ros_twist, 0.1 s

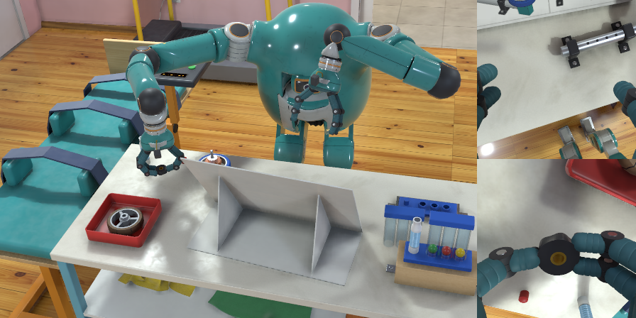R 572 -362 87, 0 -4 -100, 37 -93 3, 24, tips 0 -21 128, 12 20 130, -12 20 130. L 456 55 203, 44 -21 -87, -42 -91 1, 108, tips 0 63 145, 12 -62 147, -12 -62 146. Base. Camera 1863 209 1128, -78 -21 -59, -20 98 -8

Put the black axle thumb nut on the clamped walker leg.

right_twist: {linear: {x: -0.053, y: 0.099, z: 0.136}, angular: {x: 0.07, y: 0.12, z: 1.86}}
right_gripper: {position: 0.009}
right_thumb: {thumb_x: 0.000, thumb_y: 0.000, thumb_z: 0.000}
right_index: {index_x: 0.000, index_y: 0.000, index_z: 0.000}
right_middle: {middle_x: 0.000, middle_y: 0.000, middle_z: 0.000}
left_twist: {linear: {x: 0.000, y: 0.000, z: 0.000}, angular: {x: 0.00, y: 0.00, z: 0.00}}
left_gripper: {position: 0.108}
left_thumb: {thumb_x: 0.000, thumb_y: 0.000, thumb_z: 0.000}
left_index: {index_x: 0.000, index_y: 0.000, index_z: 0.000}
left_middle: {middle_x: 0.000, middle_y: 0.000, middle_z: 0.000}
cmd_vel: {linear: {x: 0.000, y: 0.000}, angular: {z: 0.00}}
